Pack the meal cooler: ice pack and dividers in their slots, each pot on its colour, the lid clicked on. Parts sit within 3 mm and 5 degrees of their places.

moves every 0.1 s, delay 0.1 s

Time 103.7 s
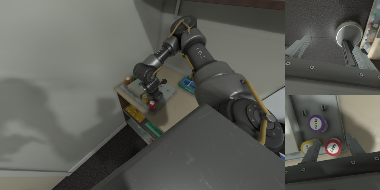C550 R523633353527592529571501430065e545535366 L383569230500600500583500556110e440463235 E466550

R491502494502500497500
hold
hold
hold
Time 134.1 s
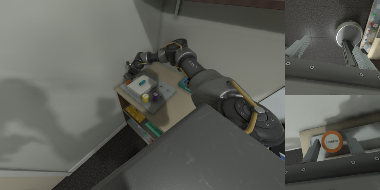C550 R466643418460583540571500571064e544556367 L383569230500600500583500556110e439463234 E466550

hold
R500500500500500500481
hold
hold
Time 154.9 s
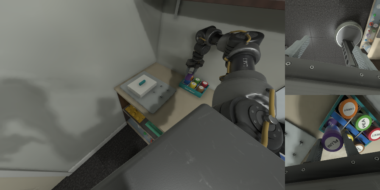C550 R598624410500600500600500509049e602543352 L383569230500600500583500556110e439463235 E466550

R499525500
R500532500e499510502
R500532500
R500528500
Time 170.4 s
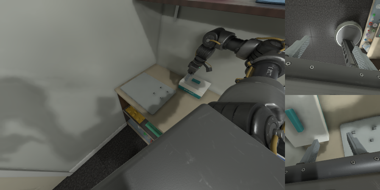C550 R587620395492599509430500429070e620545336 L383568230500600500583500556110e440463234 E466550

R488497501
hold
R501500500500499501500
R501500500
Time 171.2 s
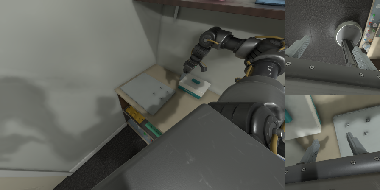C550 R580618396488599512430500428070e619544337 L383569230500600500583500556110e439463234 E466550

hold
L500500500
hold
hold
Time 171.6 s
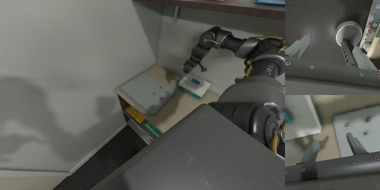C550 R580618396488599512430500428070e619544337 L383569230500600500583500556110e439463234 E466550

hold
hold
hold
hold
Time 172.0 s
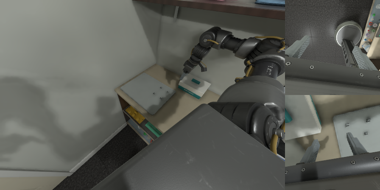C550 R580618396488599512430500428070e619544337 L383569230500600500583500556110e439463234 E466550

done
